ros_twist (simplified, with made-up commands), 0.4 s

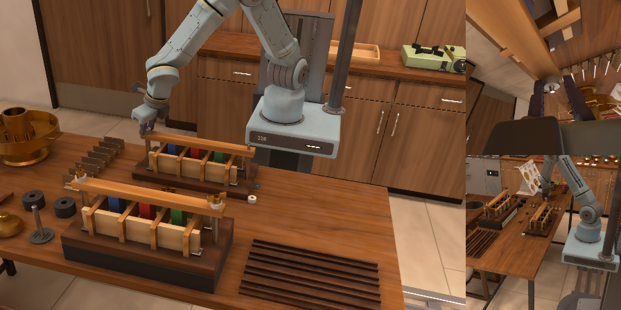R 416 -361 141, -7 -28 -96, 97 -24 0, 30. Base. Camera 1417 124 704, -84 -19 -51, -24 97 5

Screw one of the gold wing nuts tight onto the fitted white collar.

twist: {linear: {x: 0.002, y: 0.004, z: 0.063}, angular: {x: 0.00, y: 0.00, z: -0.02}}
gripper: {position: 0.030}
cmd_vel: {linear: {x: 0.000, y: 0.000}, angular: {z: 0.000}}
